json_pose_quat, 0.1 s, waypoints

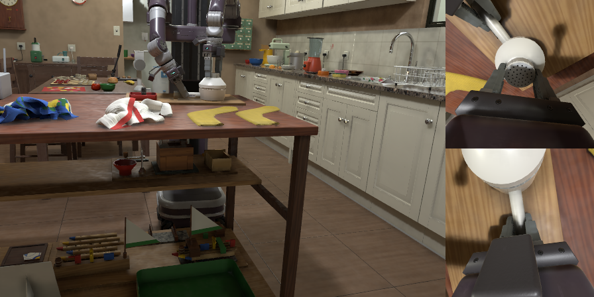R 556 -103 893, 0 52 -85, 100 -1 0, 25. L 558 16 981, 0 0 -100, -67 74 0, 57. Base. Camera 2162 -284 1091, -94 21 -26, 21 98 4
{"right": {"position": [0.556, -0.103, 0.893], "rotation": [0.192, -0.684, -0.677, -0.194], "gripper": 0.025}, "left": {"position": [0.558, 0.016, 0.981], "rotation": [0.001, -0.358, 0.934, -0.002], "gripper": 0.057}, "base": [0.000, 0.000, 0.000]}

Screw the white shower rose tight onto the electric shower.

{"right": {"position": [0.556, -0.103, 0.894], "rotation": [0.189, -0.682, -0.680, -0.191], "gripper": 0.000}, "left": {"position": [0.558, 0.016, 0.980], "rotation": [0.003, 0.072, 0.997, 0.003], "gripper": 0.047}}
